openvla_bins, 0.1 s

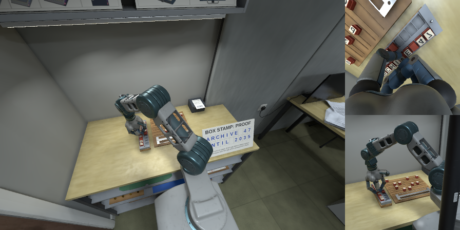R -228 124 852, 12 67 73, -96 27 -9, 13, tips 0 -15 158, -23 0 97, 0 17 158, 15 0 128. Base. Camera 752, 0 -70 -71

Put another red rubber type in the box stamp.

129 129 129 126 126 130 0 128 128 128 128 128 128 128 128 128 128 128 128 128 128 128
